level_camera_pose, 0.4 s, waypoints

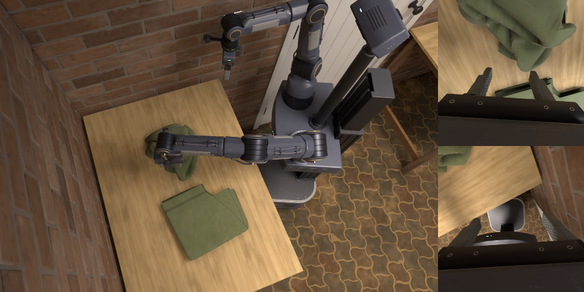R 103 1135 842, 0 100 0, 4 0 100, 110. L -122 1329 471, 0 100 0, 100 0 5, 66. Base. Camera 1448, 6 92 39, 100 -6 0
R526784461500600500504500600110 L470832368500600500600500505066 B500500500

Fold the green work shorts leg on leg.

L466835369500600500600500496066
